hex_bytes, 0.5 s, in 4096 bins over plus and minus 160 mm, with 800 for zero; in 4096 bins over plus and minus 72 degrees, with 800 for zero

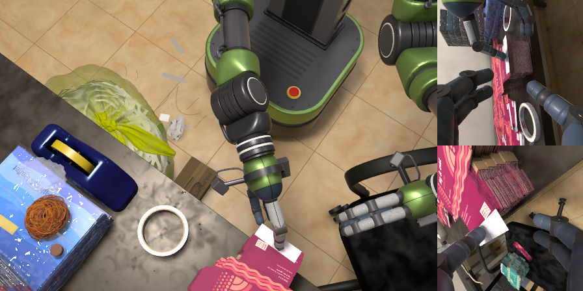R 99 777 122, 20 74 -64, -22 67 71, 56, tips 0 -37 145, 12 35 146, -12 36 146. L 224 736 122, -91 31 -29, 29 95 10, 39, tips 0 29 145, 12 -27 146, -12 -27 147. Camera 836, 1 94 34, 100 -1 0

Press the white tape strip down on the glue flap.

7FF7DA7D28008008008FE800800800800800800800800800800800800800800800B10800800800800800800800800800
